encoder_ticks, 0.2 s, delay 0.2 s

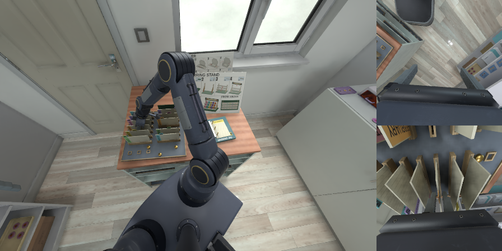R joints 0 44 -4 97 8 23 -62, 553 -152 93, 27 32 -91, -75 66 1, 16. L joints 3 19 -9 82 -17 75 -8, 471 358 300, 0 0 -100, 0 100 0, 110. Torso joints 574. Base. Head -46 56. Camera 23 -51 756, 39 -40 -83, -72 -69 0
2048,2550,1998,3154,2143,2308,1347,16,2087,2263,1949,2984,1850,2907,1960,110,574,0,0,2048,1525,2684

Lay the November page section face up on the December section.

2055,2564,2002,3156,2143,2289,1342,16,2087,2263,1949,2984,1850,2907,1960,110,574,0,0,2048,1525,2684
